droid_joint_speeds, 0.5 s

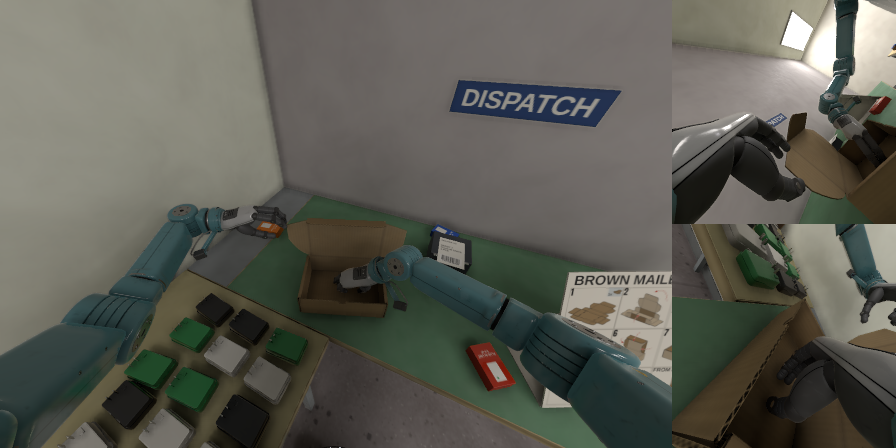R joints 59 16 -73 71 72 -45 -53, 526 13 18, 28 2 -96, -2 100 1, 29, tips 15 26 124, 20 68 124, 4 72 125. L joints 47 29 -10 51 116 -85 -97, 574 233 189, 29 -72 -63, -4 65 -76, 43, tips 15 -18 124, 21 -76 126, 4 -75 125. Torso joints 318. Base. Camera 146 11 602, 75 10 -65, 13 -99 0

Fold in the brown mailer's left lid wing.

[0.00, 0.00, 0.00, 0.00, 0.00, 0.00, -0.01, 0.65, 0.000, 0.000, 0.000, 0.000, 0.000, 0.000, 0.000, 0.000, 0.000, -0.24, -0.11, 0.09, -0.05, 0.05, 0.57, 0.01, 0.68, 0.000, 0.002, 0.000, 0.000, 0.002, 0.000, 0.000, -0.003, 0.000, 0.000, 0.000, 0.000, 0.000]
